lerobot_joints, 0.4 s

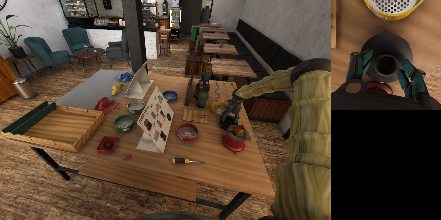R joints 113 49 10 68 -39 -46 -169, 750 -725 65, 0 0 -100, -43 -90 0, 76. Torso joints 759. Base. Head -16 40. Camera 132 -25 817, 74 -21 -64, -27 -96 0
{"j1.pos": 113.3, "j2.pos": 49.0, "j3.pos": 9.6, "j4.pos": 67.9, "j5.pos": -38.6, "j6.pos": -45.9, "j7.pos": -168.8, "grip.pos": 68, "t1.pos": 758.9, "forward.pos": 0.0, "left.pos": 0.0, "turn_left.pos": 0.0, "pan.pos": -15.9, "tilt.pos": 40.0}

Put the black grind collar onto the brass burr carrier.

{"j1.pos": 113.6, "j2.pos": 49.0, "j3.pos": 9.5, "j4.pos": 68.4, "j5.pos": -38.8, "j6.pos": -45.4, "j7.pos": -168.5, "grip.pos": 30, "t1.pos": 758.8, "forward.pos": -0.1, "left.pos": 0.0, "turn_left.pos": 0.0, "pan.pos": -15.9, "tilt.pos": 40.0}
